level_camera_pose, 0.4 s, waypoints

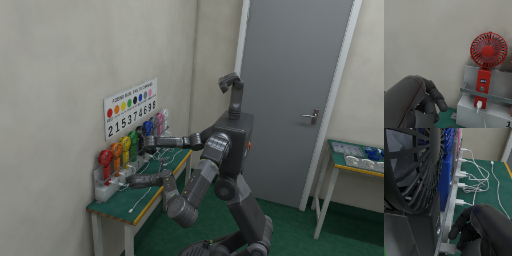R -269 931 1743, -51 83 22, 45 4 89, 13, tips 18 27 108, 17 67 108, 6 43 73, -10 40 65, -21 39 59. L -258 862 1284, -50 67 55, 86 34 38, 12, tips 18 -28 107, 17 -66 108, 6 -44 74, -10 -40 66, -22 -39 60. Base. Camera 1023, 3 38 92, 100 -7 0
R433733686449583522545504589013t500500500i500500500m500500500r500500500l500500500 L436716571450567555586534538012t500500500i500500500m500500500r500500500l500500500 B500500500

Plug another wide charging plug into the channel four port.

R435732685448583522543503590012t500501499i499499500m500500502l500500501 Lt500501500m501500500l500500499
